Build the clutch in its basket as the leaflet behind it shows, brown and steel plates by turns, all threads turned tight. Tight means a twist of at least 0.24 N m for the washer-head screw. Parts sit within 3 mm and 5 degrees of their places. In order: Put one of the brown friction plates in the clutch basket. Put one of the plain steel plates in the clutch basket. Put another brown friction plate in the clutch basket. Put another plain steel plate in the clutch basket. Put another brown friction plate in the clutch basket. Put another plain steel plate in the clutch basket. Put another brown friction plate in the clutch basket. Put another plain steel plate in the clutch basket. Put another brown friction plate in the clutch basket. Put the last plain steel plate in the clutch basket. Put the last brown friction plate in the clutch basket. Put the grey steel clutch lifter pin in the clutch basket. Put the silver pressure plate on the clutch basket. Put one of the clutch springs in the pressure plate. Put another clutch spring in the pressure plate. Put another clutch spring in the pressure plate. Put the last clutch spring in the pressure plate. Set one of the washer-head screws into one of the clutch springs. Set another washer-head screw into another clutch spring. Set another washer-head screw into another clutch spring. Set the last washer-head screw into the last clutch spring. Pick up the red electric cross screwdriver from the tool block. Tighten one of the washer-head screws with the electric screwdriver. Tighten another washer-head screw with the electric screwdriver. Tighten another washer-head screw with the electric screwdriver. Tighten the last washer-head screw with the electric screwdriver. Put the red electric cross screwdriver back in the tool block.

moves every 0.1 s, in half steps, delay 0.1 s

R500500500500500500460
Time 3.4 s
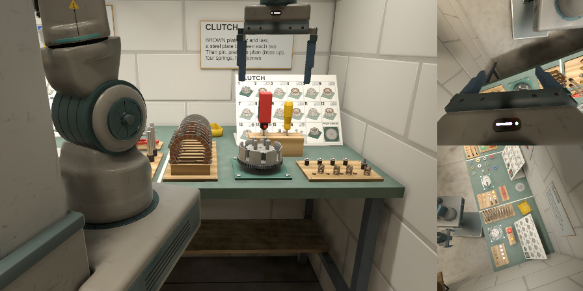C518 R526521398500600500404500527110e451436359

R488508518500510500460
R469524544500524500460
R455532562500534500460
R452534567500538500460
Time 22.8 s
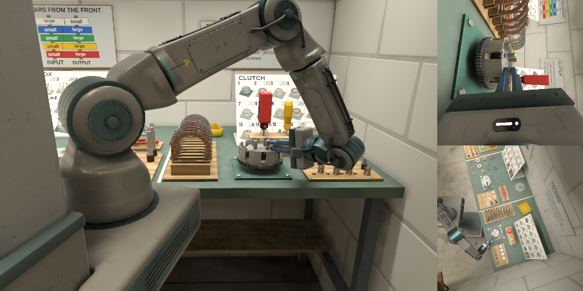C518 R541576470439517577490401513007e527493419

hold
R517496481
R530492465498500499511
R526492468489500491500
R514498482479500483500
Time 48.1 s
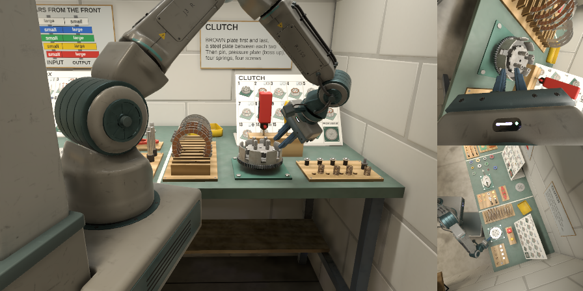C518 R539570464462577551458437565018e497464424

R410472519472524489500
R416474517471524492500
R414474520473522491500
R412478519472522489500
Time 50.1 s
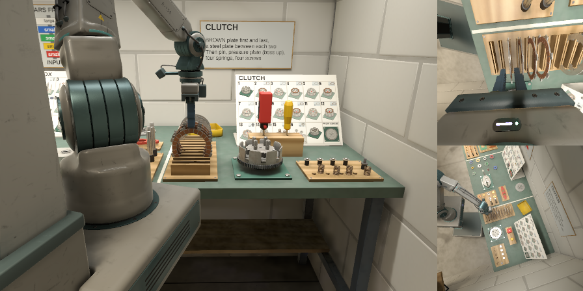C518 R480566476500600499497501600018e434453423

R499524498
hold
hold
hold
hold
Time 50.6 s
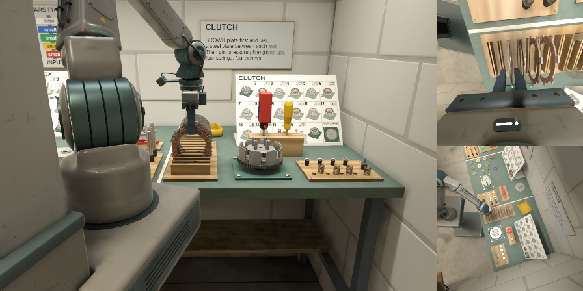C518 R480569475499600499497501600018e434454424

R500500500500500500482
hold
hold
hold
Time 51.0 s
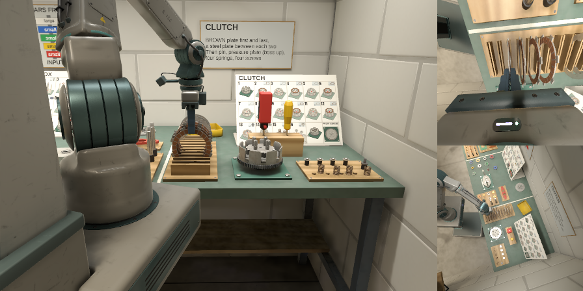C518 R480569475499600500497500600002e434454424

R500500500
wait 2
R500454500
R499408498
R501388496
R503392497
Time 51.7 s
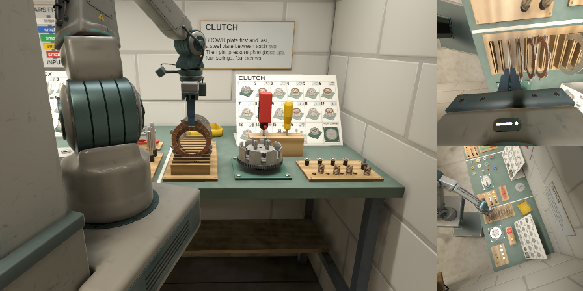C518 R480556475499600500497500600002e435448415

R513394501507500502500e518466439
R524400497514498504500
R538426496524494506500
R548458495531492508500
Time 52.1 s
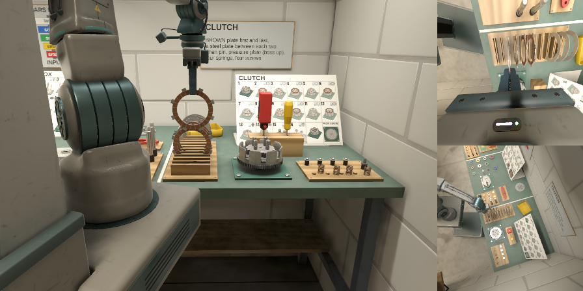C518 R483534475497600507496493600002e442440401

R553484496536492509500
R553498497538492508500
R551512498536492509500
R551520496535492507500
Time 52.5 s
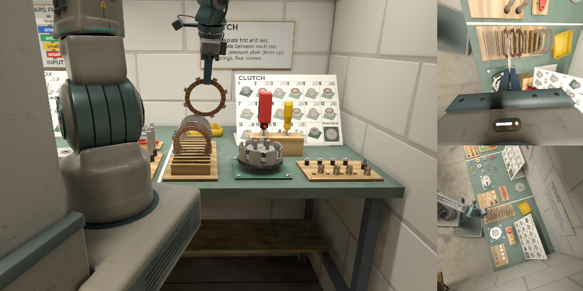C518 R494531475490594533491466594002e452438392

R551528496537492506500
R551532496537490506500
R551540496536490509500
R551544498538492508500
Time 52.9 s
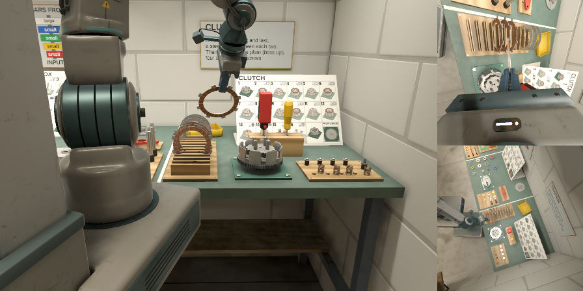C518 R507539473481580557488440579002e458440400

R553544496537492506500
R554544493537492506500
R554546493537490506500
R554546493537490506500e594570575
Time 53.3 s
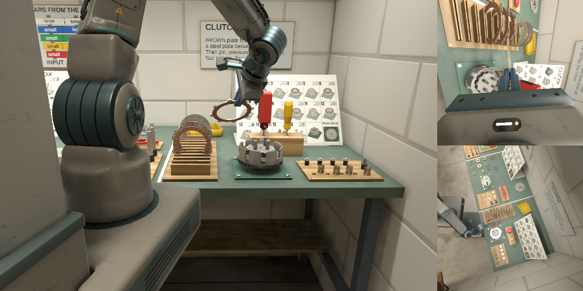C518 R517548472474563573488423562002e473450418

R554544491537492506500e601578563
R552544492536492509500
R552544492536492509500
R551544490536492509500
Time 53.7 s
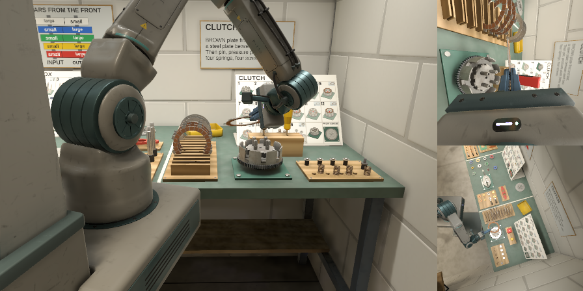C518 R528558471466539585490408538002e496467429

R547548489533492507500e606584493
R539550489526494505500e596572473
R523532492516498504500e559540475
R506510498504500501500
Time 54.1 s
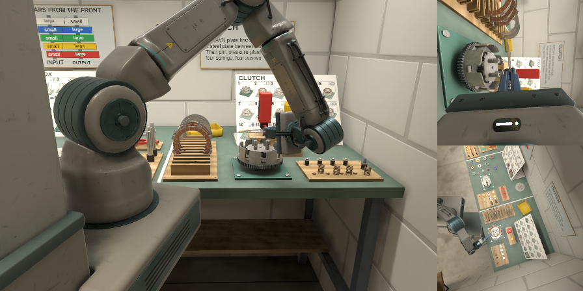C518 R538568468461518590493402516002e515482426

hold
hold
R502516499e514508490
R500530500e524516483
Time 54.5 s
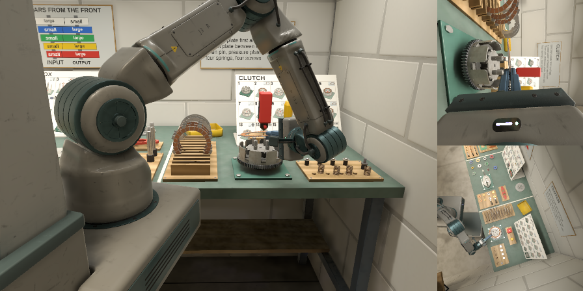C518 R538568468461517590493402516002e516483425

R502538499e523522492
R500534500499498498500e517524501
R498522501
R498510501
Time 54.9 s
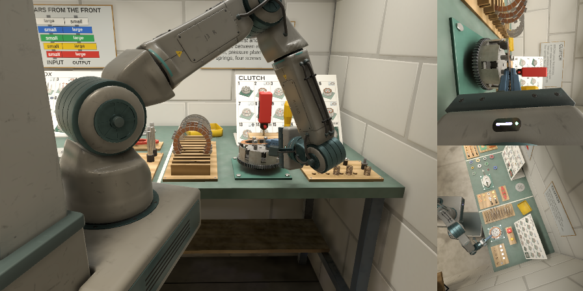C518 R538575468460517590493401515002e520487424

hold
hold
R496500501498500501510
R496502501498500501506
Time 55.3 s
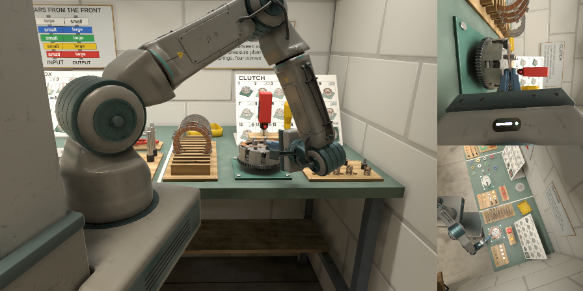C518 R538576468461517590493401515002e520487424

hold
R501500502
hold
hold
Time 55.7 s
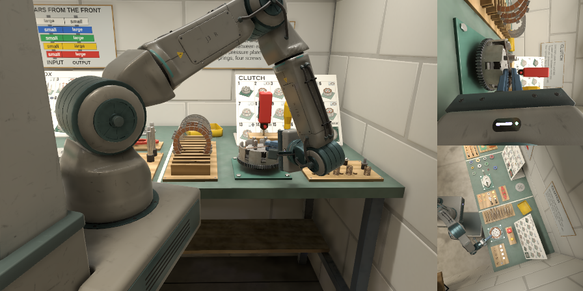C518 R538576468460517590493402516006e520487424

hold
R510496476
R517492458498500499512
R517492464488500493500
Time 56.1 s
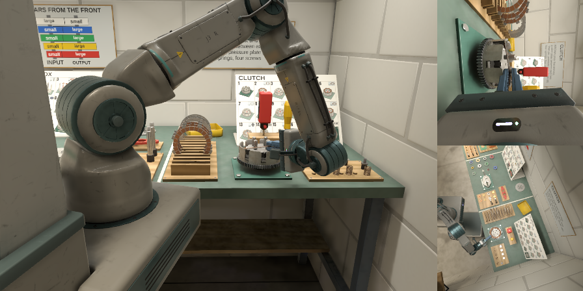C518 R539574465460517590493401515016e521486422

R511502478474500489500
R508502485467500486500
R504498493467500486500
R499496498467500486500
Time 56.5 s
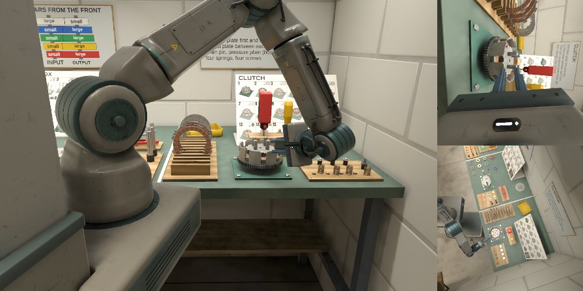C518 R541574461463539584484408536018e514478423

R499496498469500486500
R501496496469500486500
R501496496469500486500e445470518
R503496495469500486500
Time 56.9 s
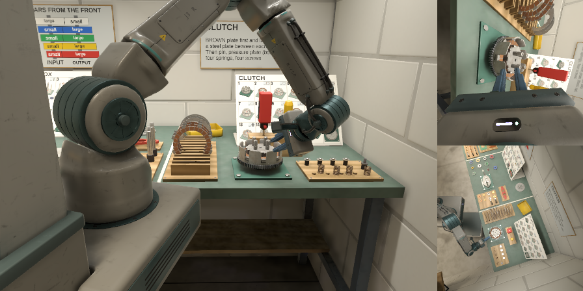C518 R541574461468561573475421556018e503470426

R503496495471500487500
R503496497481500491500
hold
hold
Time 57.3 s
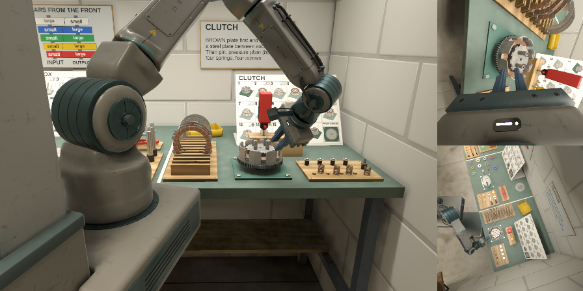C518 R541573460472573563470431566018e496467428

hold
R471484529491506498500
R441470558482510497500
R424460571478512494500
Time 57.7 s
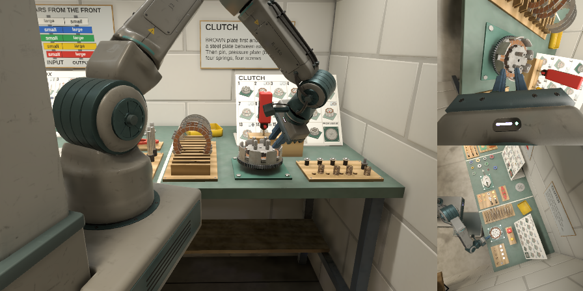C518 R536570466475577559472436571018e487462428

R430462568476512494500
R432462567476512494500e401468501
R428464570476512494500e405480504
R426468571476512494500e412490506
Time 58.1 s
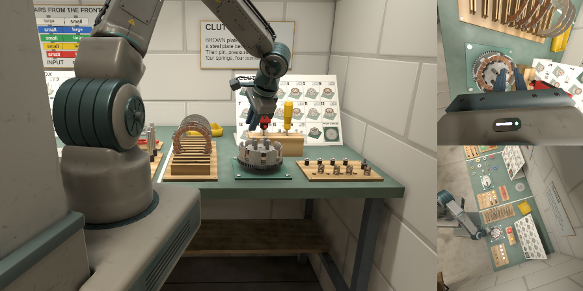C518 R518561483484588544477453585018e466455428

R428474570476514494500e418502513
R428482570474514495500e419514523
R424490571474514495500e422528534
R425500573474514495500e426540541
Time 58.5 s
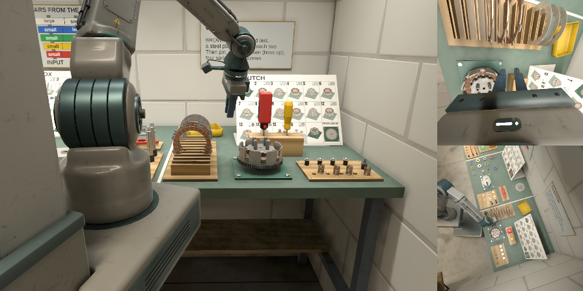C518 R505558496491595529483469594018e448457432

R425506573476514494500e432550546
R424510571476512494500e437558549
R424510571476512494500
R424510571474514495500
